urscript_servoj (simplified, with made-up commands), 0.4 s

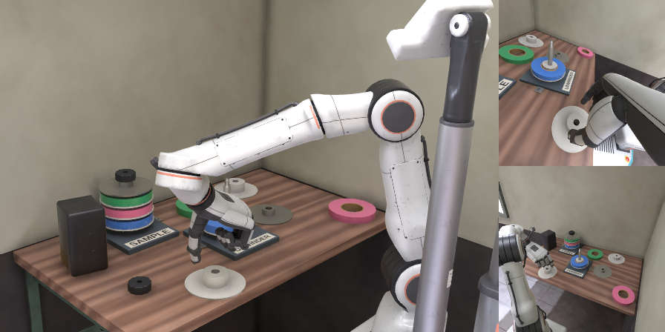R joints -47 7 106 -68 115 119, 448 197 84, 25 -5 -97, -17 -99 1, 49, tips 22 18 177, 22 114 178, 9 62 105, -14 57 94, -30 56 84. Torso joints 320. Base. Camera -503 1082 757, 65 -68 -34, -71 -70 2
servoj([-0.8117, 0.1220, 1.8546, -1.1927, 1.9995, 2.0724])
rq_move(164)
set_thumb([0.022, 0.018, 0.177])
set_index([0.022, 0.114, 0.178])
set_middle([0.009, 0.062, 0.105])
set_ring([-0.014, 0.057, 0.094])
set_little([-0.030, 0.056, 0.084])
set_torso([0.320])
set_base([0.000, 0.000, 0.0000])

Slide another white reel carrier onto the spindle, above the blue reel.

servoj([-0.8159, 0.1344, 1.8754, -1.1521, 1.9524, 2.1138])
rq_move(163)
set_thumb([0.021, 0.018, 0.177])
set_index([0.022, 0.115, 0.178])
set_little([-0.029, 0.055, 0.085])
set_base([0.000, 0.000, 0.0001])
